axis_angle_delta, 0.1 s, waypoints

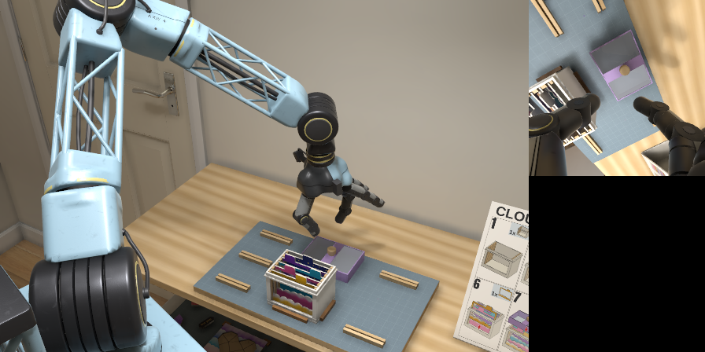R 662 138 972, 13 1 -99, 97 -22 13, 44, tips 0 -35 176, 30 125 157, 0 33 178, -30 124 157. Base. Camera -124 -613 1767, 54 66 -53, 76 -65 -4

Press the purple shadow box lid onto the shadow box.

position: 2.1 0.9 -2.0; rotation: 0.62 0.00 -0.79 10.2; gripper: 4.4; thumb: 0.0 0.0 0.0; index: 0.0 0.0 0.0; middle: 0.0 0.0 0.0; ring: 0.0 0.0 0.0
base: 0.0 0.0 0.0
